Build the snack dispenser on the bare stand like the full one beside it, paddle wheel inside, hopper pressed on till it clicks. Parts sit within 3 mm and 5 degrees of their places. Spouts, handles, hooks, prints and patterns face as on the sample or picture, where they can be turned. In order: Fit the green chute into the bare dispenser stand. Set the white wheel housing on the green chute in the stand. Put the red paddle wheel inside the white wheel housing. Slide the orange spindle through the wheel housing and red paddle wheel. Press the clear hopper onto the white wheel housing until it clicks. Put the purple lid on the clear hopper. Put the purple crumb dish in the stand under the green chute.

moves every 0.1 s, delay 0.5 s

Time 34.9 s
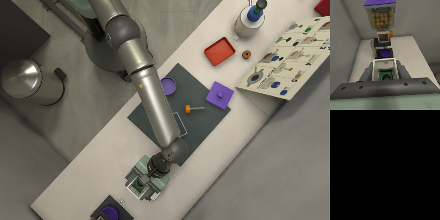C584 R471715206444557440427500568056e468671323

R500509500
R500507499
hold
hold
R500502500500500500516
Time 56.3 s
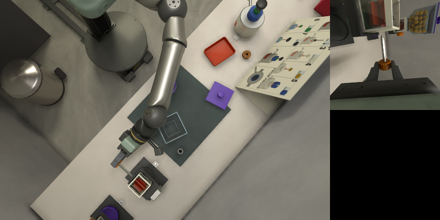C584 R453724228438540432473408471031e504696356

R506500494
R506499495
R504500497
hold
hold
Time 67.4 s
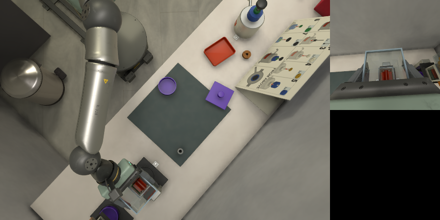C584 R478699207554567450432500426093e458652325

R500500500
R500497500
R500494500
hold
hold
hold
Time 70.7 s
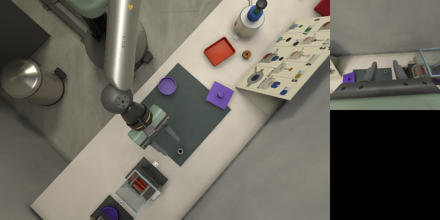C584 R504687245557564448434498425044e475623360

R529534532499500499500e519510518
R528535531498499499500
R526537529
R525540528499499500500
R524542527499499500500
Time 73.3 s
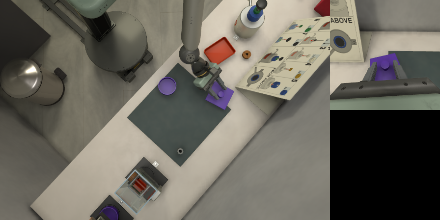C584 R557760295561557445437493423044e514666394

hold
hold
hold
hold
hold
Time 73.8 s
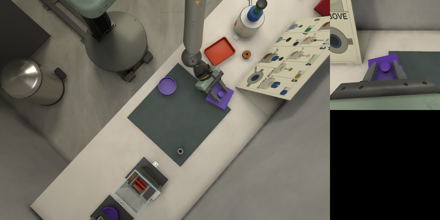C584 R558762293561557445437493423044e515669393

R499489500
R497477498
R488467490
R478463482500502500500
R472461477
R469462475501502499500
R468464474501503499500
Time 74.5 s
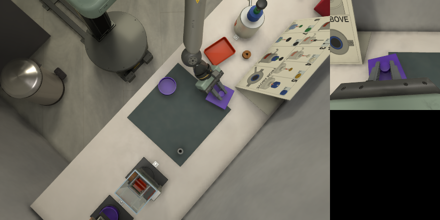C584 R558759293561556445437493423025e514668393

R468463474501503500500
R469463474501503500500
R469463472
R470464472500502499500
R471464472500503499500
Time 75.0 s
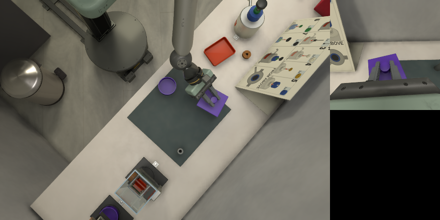C584 R544739282560556443434494425025e507651387

R472463472501503500500
R471463471501503500500
R471463470500503499500
R472464471500502499500
R472464470501502499500e482491486
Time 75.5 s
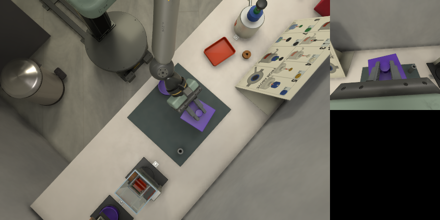C584 R527719267558556441431496428025e495635377

R471465469501503500500
R471469468500503500500
R469471465500503499500
R468477461500503499500
R468482459500503499500
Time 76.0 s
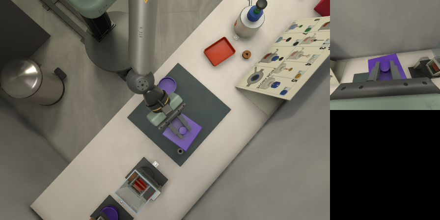C584 R511698251555557439427497431025e482625369

R469489458501502499500
R468493457501503499500
R469498458e485525464
R473500462500502499500
R481505473
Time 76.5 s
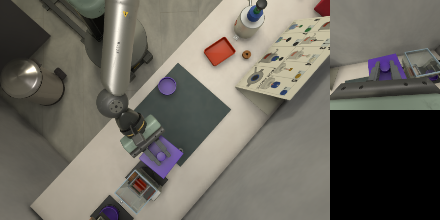C584 R494683232552557437423498436025e474625357

R490508486499501500500
R497505496499501500500
R499502499
hold
hold
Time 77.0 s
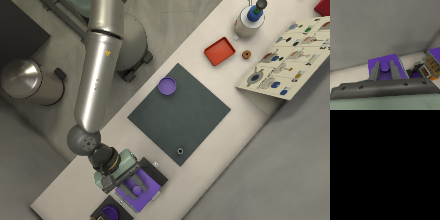C584 R478681210550558435421501439025e465637338

R501504500
R501508500499500500500
R500510500
R500509500
R500511500501500501500
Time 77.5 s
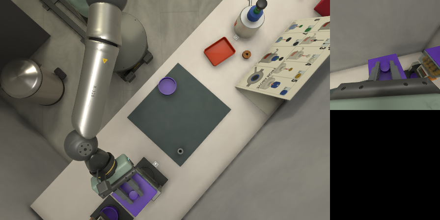C584 R476683207550557435420500440025e463640334

R500514500502500501500
R500517499502500501500
R500519499503500502500
R500520499
hold
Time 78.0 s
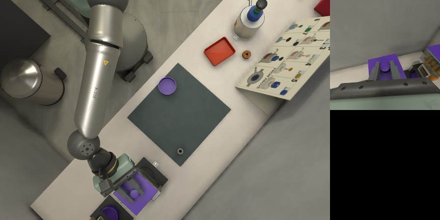C584 R477687207550556434420500440025e463640334

hold
hold
R500514500502500501500
R500509500
R500505500501500501500
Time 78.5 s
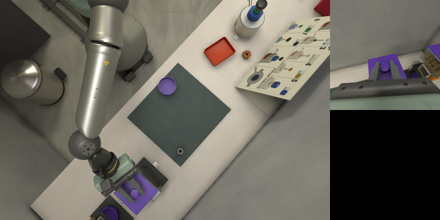C584 R477688207549557434420499440026e464641334

R500502500500500500515
R500501500
hold
hold
hold
hold
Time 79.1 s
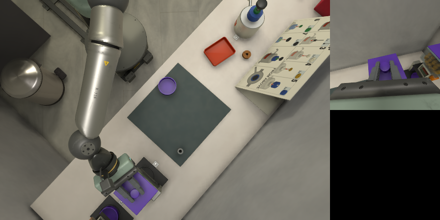C584 R477688207550556434420499440025e464641334

R496492504
R493484510
R492482517500501500500
R494488522500502500540
R497498531500504500540
R499509541499506500540
R503517547499506500516e515476540
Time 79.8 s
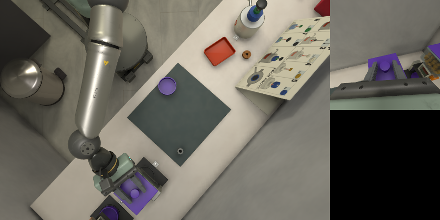C584 R476687208549557434420499440040e463640335

R504521547500507500500e514480539
R506524546500507500500e513484537
R508525545500507500500e514488534
R508526544500507500500
R508526544499507500500
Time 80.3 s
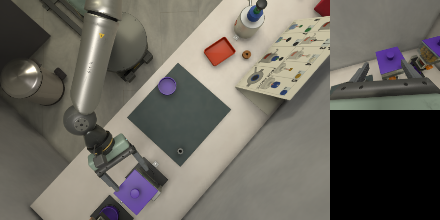C584 R473683223546556430417499445089e467627349

R509526544499507500500
R510527544500507500500
R510529542500507499500
R510530541499507499500
R512531540499507500500
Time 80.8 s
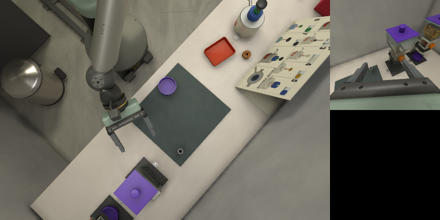C584 R477696249536555425410499456095e475619369

R512533538499507500500
R513535536499507500500
R515536534499507500500
R515537533499507500500
R515538532500507499500
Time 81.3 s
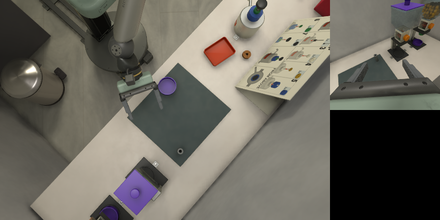C584 R482711273527553420405500468095e490625387

R516538532500507499500
R516538532499507500500
R515536531499507500500
R513532527500506500500
R510523520500504500500
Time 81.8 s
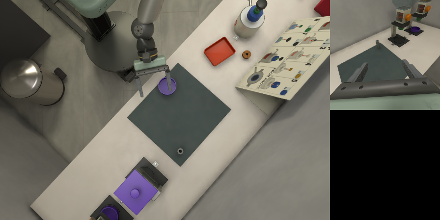C584 R489731292516551416402499481095e507646409

R506514512
R502507505500501500500
R500502501
hold
hold
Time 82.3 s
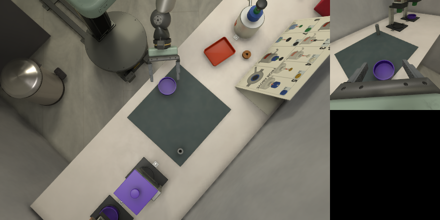C584 R498751309505550414400500494095e511669432

R500505494
R500512488
R501517483
R501518482
R500515486
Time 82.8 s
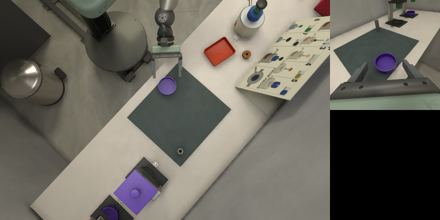C584 R499754313503550413400500496095e511674437

R500509491
R500504496
hold
hold
R501499500500500500473
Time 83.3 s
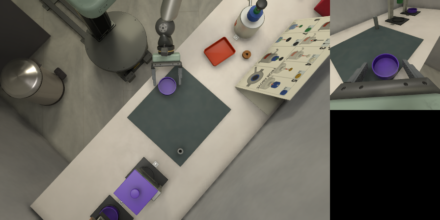C584 R499762305503550413400500496095e514681430

hold
hold
hold
hold
hold
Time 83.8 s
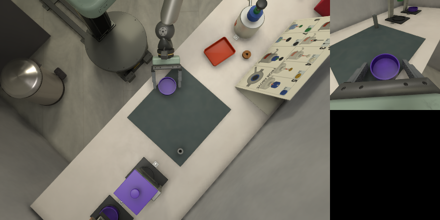C584 R499763304503550413400500496095e515683427

R500491500
R499481499
R497477494
R494479485
R488485471
R483490460e504486451
R482494454
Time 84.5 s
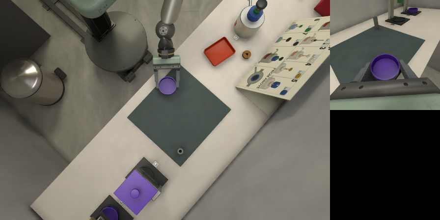C584 R500760303503550413400500496075e515682427

R481497452
R480500452
R480501452
R480502453
R480503453e488503448
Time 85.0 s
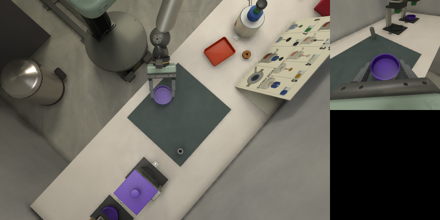C584 R494752289503550414400500496075e515671413

R481504453e485504449
R481505453e483506452
R481507454e481509454
R481507454
R482507456
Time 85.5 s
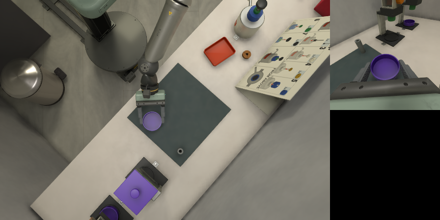C584 R482752262503550414400500496075e513671383

R483507460
R487505471
R493503482
R498501493
R500501498
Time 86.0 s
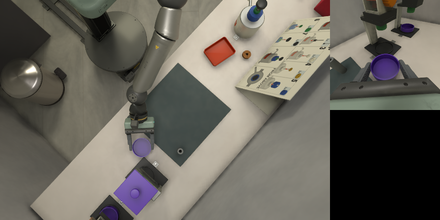C584 R472756236503550413400500496075e503675357

hold
hold
R504500491
R509501481
R513502471
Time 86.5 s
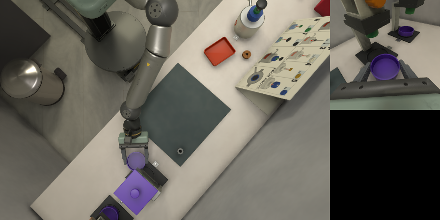C584 R467758225503550413400500496075e495679345

R516502467
R513506472
R509509482
R504509491
R501508497
R500505500
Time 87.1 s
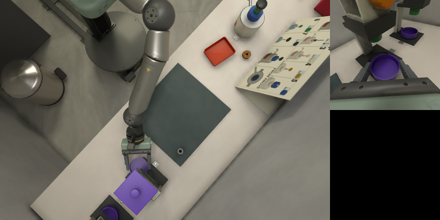C584 R471758217503550414400500496075e492681341

hold
hold
R500502501500500501516
hold
hold
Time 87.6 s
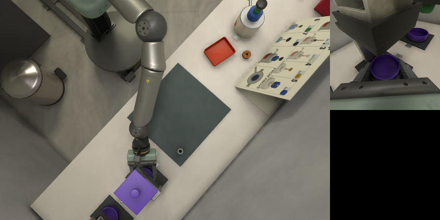C584 R475762208503550413400500496076e487686335

hold
hold
hold
R500497507
R499493516
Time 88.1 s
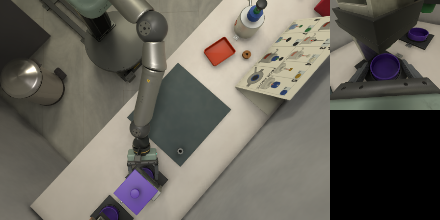C584 R475763208503550413400499496091e487687336

R500487526
R499483531
R499477533e516471523
R499473531e512466522
R499469526e508465521
R499470521e504467518
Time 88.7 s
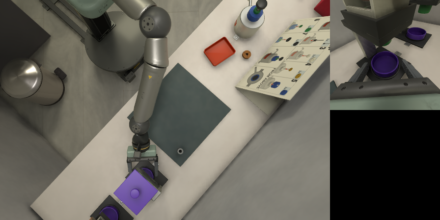C584 R474761213503550413400499496091e490685338

R499477514e502476513
R500485508e501486508
R500493503e500493504
Re500498501
hold
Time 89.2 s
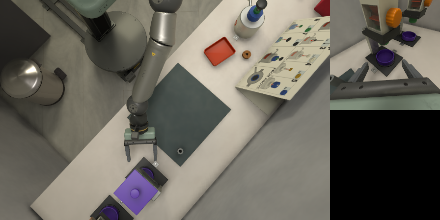C584 R474746229503550413400499496091e498670351

hold
hold
hold
hold
hold
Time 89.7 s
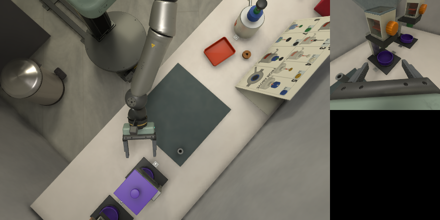C584 R474741233503550413400499496091e499662355

hold
hold
hold
hold
hold
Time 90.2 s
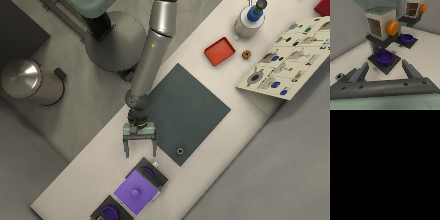C584 R474741233503550413400499496091e499663355

hold
hold
hold
hold
hold
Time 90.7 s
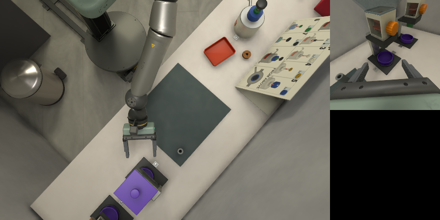C584 R474741233503550413400499496091e499663355

done
